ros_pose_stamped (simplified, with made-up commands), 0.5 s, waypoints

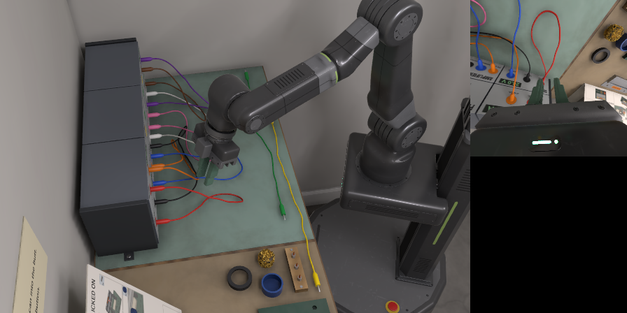R 506 357 167, 22 26 -94, -77 64 0, 21. Base. Camera 263 1071 1130, 15 -63 -77, -97 -22 -1
pose: {position: {x: 0.5062, y: 0.3569, z: 0.1673}, orientation: {x: -0.418, y: 0.891, z: 0.073, w: 0.159}}
gripper: {position: 0.0205}
base: {forward: 0.0000, left: 0.0000, turn_left: 0.000}

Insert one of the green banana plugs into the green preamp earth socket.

pose: {position: {x: 0.4210, y: 0.3254, z: 0.1216}, orientation: {x: -0.647, y: 0.743, z: 0.115, w: 0.129}}
base: {forward: 0.0006, left: 0.0003, turn_left: 0.000}
